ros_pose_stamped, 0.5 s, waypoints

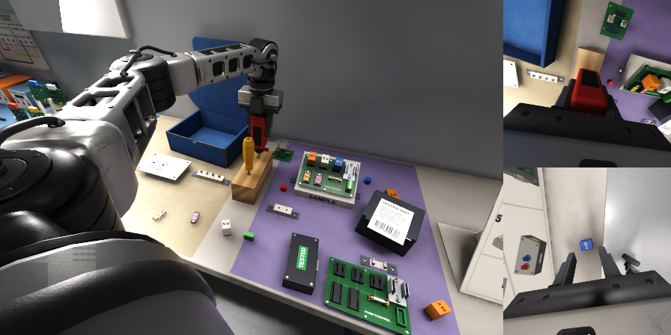R 533 -235 907, 14 -15 -98, -75 -66 -1, 43. L 507 487 992, 0 1 -100, 47 -88 -1, 42. Base. Head 48 40. Camera 97 64 1344, 51 57 -64, 75 -67 0
right_pose: {position: {x: 0.5330, y: -0.2350, z: 0.9069}, orientation: {x: 0.906, y: -0.411, z: 0.094, w: 0.040}}
right_gripper: {position: 0.0426}
left_pose: {position: {x: 0.5067, y: 0.4872, z: 0.9916}, orientation: {x: -0.970, y: -0.244, z: 0.001, w: 0.004}}
left_gripper: {position: 0.0417}
base: {forward: 0.0000, left: 0.0000, turn_left: 0.000}
head: {pan: 0.842, tilt: 0.698}

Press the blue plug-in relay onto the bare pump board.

right_pose: {position: {x: 0.5394, y: -0.2396, z: 0.8814}, orientation: {x: 0.907, y: -0.409, z: 0.095, w: 0.040}}
left_pose: {position: {x: 0.5071, y: 0.4865, z: 0.9917}, orientation: {x: -0.969, y: -0.248, z: 0.002, w: 0.001}}
left_gripper: {position: 0.0317}
base: {forward: -0.0003, left: 0.0001, turn_left: 0.000}
